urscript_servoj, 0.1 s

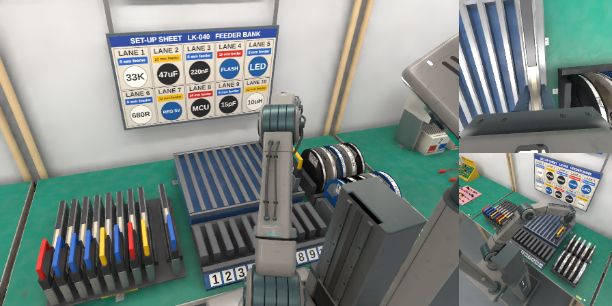R joints 114 47 -13 68 12 63 -34, -264 -563 113, 0 -6 -100, -100 6 0, 22. Torso joints 493. Base. Camera 283 298 827, -30 -76 -58, -94 35 3
servoj([1.9836, 0.8263, -0.2208, 1.1788, 0.2131, 1.1068, -0.5938])
rq_move(204)
set_torso([0.493])
set_base([0.000, 0.000, 0.0000])

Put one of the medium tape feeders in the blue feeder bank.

servoj([1.9802, 0.8196, -0.2249, 1.2025, 0.2082, 1.0981, -0.5956])
rq_move(255)
